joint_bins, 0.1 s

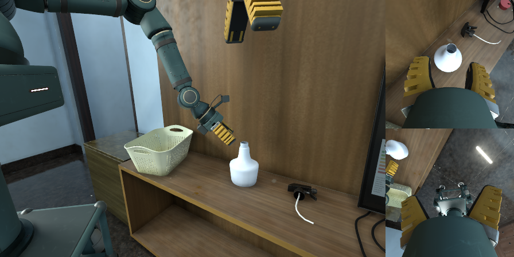R joints -30 48 -20 93 -6 46 19, 578 -41 452, 0 0 -100, 0 -100 0, 87. L joints 31 71 5 90 -25 -25 -23, 643 293 176, 69 -14 -71, -19 -98 0, 63. Torso joints 34. Camera 462 -367 411, 8 96 -28, 99 -10 -6

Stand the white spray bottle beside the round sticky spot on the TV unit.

128 128 128 128 128 128 128 254 128 129 128 127 128 128 128 181 128
